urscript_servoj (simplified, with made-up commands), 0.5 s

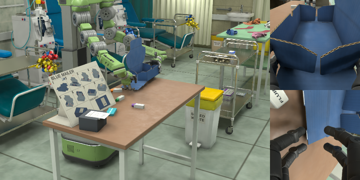R joints 34 44 15 24 97 -141 -64, 564 -325 53, 0 77 -64, 0 64 77, 33, tips 18 -25 147, 18 25 147, -18 25 146, -18 -25 147. L joints 13 8 52 14 116 -123 23, 539 62 70, 0 -97 -23, -100 0 -1, 126, tips 18 83 138, 18 -73 144, -18 -75 144, -18 85 139. Torso joints 683. Base. Camera 1568 -2400 794, -41 86 -32, 90 43 0
right: servoj([0.5864, 0.7716, 0.2550, 0.4120, 1.6989, -2.4605, -1.1228])
right: rq_move(188)
right: set_thumb([0.018, -0.025, 0.147])
right: set_index([0.018, 0.025, 0.147])
right: set_middle([-0.018, 0.025, 0.146])
right: set_ring([-0.018, -0.025, 0.147])
left: servoj([0.2349, 0.1373, 0.9018, 0.2489, 2.0224, -2.1399, 0.3967])
left: rq_move(0)
left: set_thumb([0.018, 0.083, 0.138])
left: set_index([0.018, -0.073, 0.144])
left: set_middle([-0.018, -0.075, 0.144])
left: set_ring([-0.018, 0.085, 0.139])
set_torso([0.683])
set_base([0.000, 0.000, 0.0000])

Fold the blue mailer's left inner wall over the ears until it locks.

right: servoj([0.5861, 0.7663, 0.2625, 0.4127, 1.7022, -2.4637, -1.1183])
left: servoj([0.2375, 0.1269, 0.9133, 0.2502, 2.0280, -2.1461, 0.4030])
left: rq_move(1)
left: set_thumb([0.018, 0.073, 0.142])
left: set_index([0.018, -0.052, 0.149])
left: set_middle([-0.018, -0.038, 0.149])
left: set_ring([-0.018, 0.036, 0.150])
set_base([0.000, 0.000, 0.0001])
